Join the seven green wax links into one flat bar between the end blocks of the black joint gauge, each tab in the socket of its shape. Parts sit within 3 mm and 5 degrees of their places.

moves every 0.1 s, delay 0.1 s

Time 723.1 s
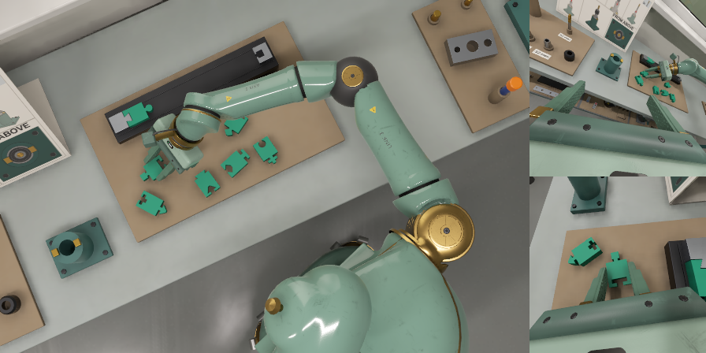C584 R441838291446574460440500580036e541787326 L424786196472555579584473548110e448820118

R502476504500506500500
R504474508500512500500
R506480511499516500500
R507489512499518500500e512479504
R506494513500519500500
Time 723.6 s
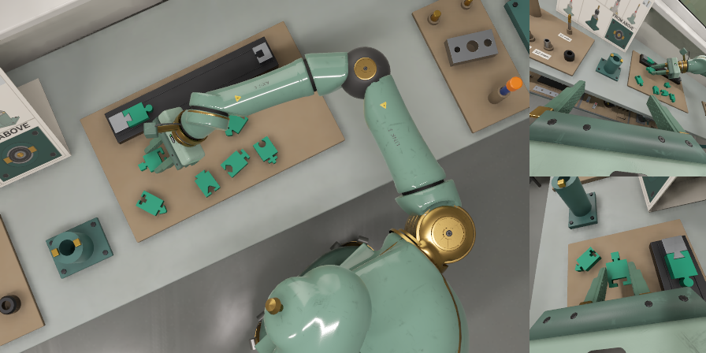C584 R443827295438574472459500591036e547776328 L424786196472555579584473548110e448820118

R507496514500519500500
R507497513500519500500
R507497514500519500500
R508497513500519500500
R508497514500520500500
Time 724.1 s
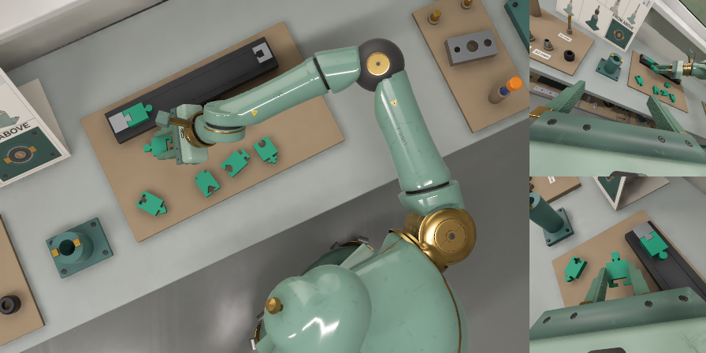C584 R446826302433574493490500599036e550770328 L424786196472555579584473548110e448820118

R508497514500520500500
R508497514500519500500
R509497513500519500500
R509497513500520500500
R509498513500520500500
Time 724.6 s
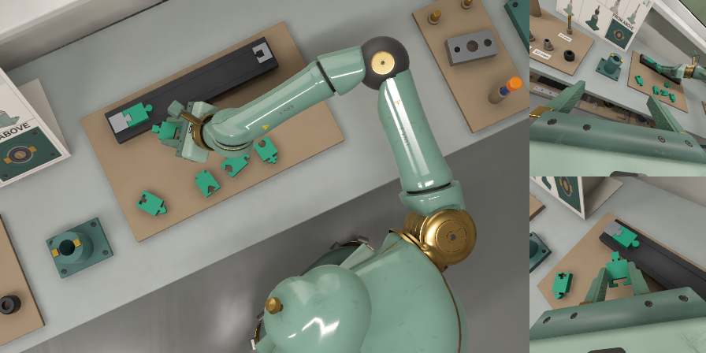C584 R451824310435574520529500596036e551767328 L424786196472555579584473548110e448820118

R510498513500519500500e495491496
R510498514500519500500e494490495
R510498513500519499500
R510498513500519500500
R511498513500519500500
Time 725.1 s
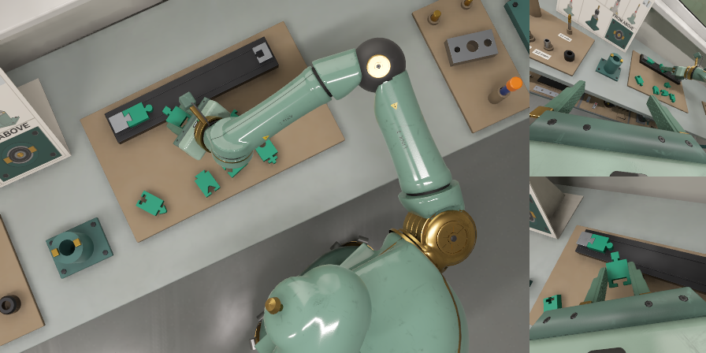C584 R456824318446574541560500580036e548763326 L424786196472555579584473548110e448820118

R511498513500519500500
R511498512500519499500
R511498512500520499500
R511499512500520500500
R511499512500519500500
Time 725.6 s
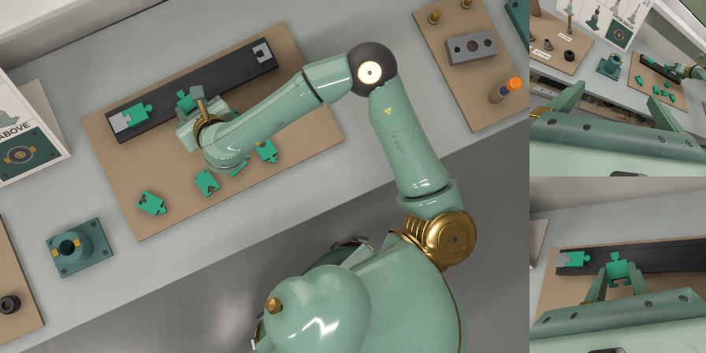C584 R461823325464574557585500553036e544760323 L424786196472555579584473548110e448820118

R511499512500519500500
R512499511501519500500
R512499511501519500500
R512498511500519500500
R512499511500519500500
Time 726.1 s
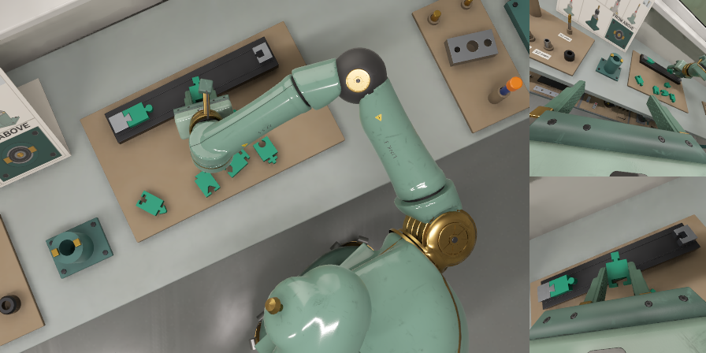C584 R468823331486574566598500520036e539758320 L424786196472555579584473548110e448820118

R512500511500519499500
R512500511500519499500
R511499510500519500500
R512499510500520500500
R512499510500520500500
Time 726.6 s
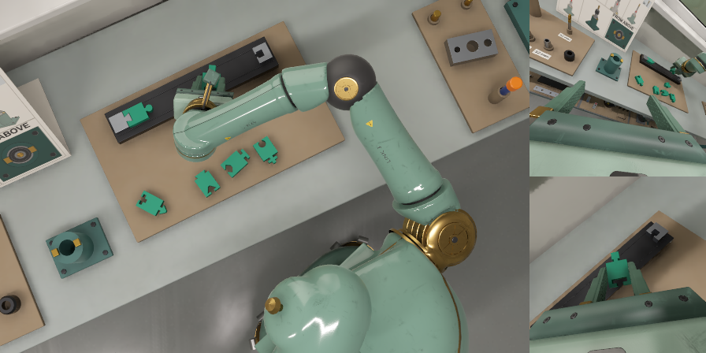C584 R473823336508574567599500489036e536759318 L424786196472555579584473548110e448820118

R512500509500519500500
R512500509500518500500
R512500509500519500500
R511500509500519500500
R511500509500519500500
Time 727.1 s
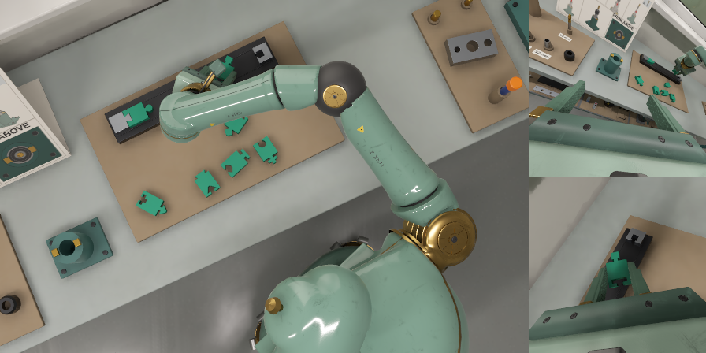C584 R480823342533574559587500451036e531761315 L424786196472555579584473548110e448820118

R511500508500519500500
R511500508501519500500
R511501508501519500500
R511501508500519500500
R511501508500519500500
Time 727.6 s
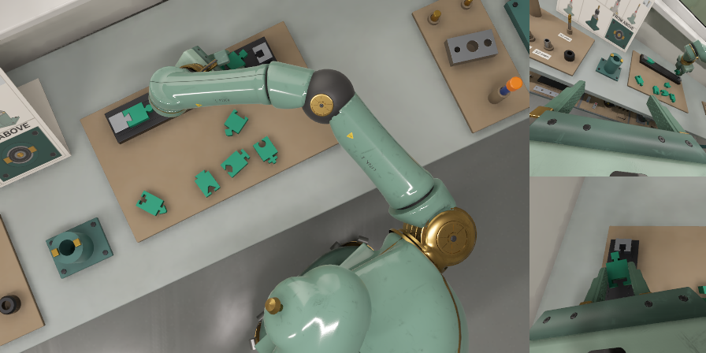C584 R485824346552574544565500424036e527764312 L424786196472555579584473548110e448820118

R510502507500518500500
R509505506500514500500
R506507504500509500500
R504505503501505500500
R501503501
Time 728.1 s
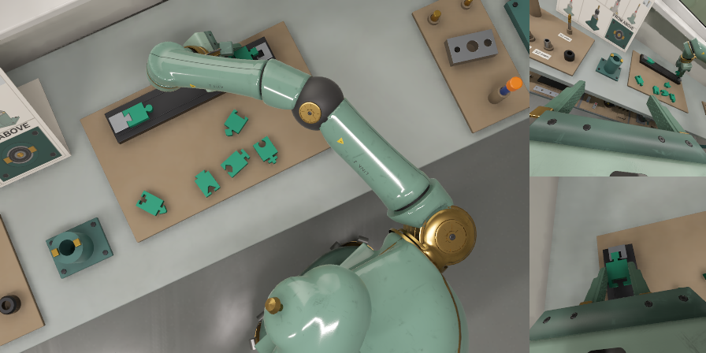C584 R489826349560574531546500411036e523770311 L424786196472555579584473548110e448820118

R500501500500500500500
hold
hold
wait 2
R506501501
R510503502
